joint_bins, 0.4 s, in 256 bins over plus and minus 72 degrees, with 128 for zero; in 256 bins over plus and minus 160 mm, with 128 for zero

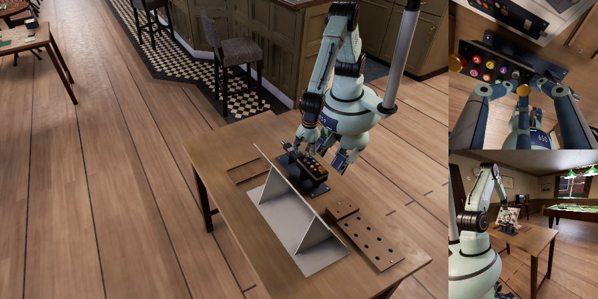R joints -29 26 101 -5 46 131, 423 242 133, 0 0 -100, -14 -99 0, 20, tips 0 -18 146, 16 9 147, -14 9 146. Torso joints 277. Base. Camera 1092 913 1003, -30 -68 -67, -88 47 -8

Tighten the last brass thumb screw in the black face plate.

128 128 128 127 128 161 9 128 128 128 128 128 128 128 128 128 128 128 128 128
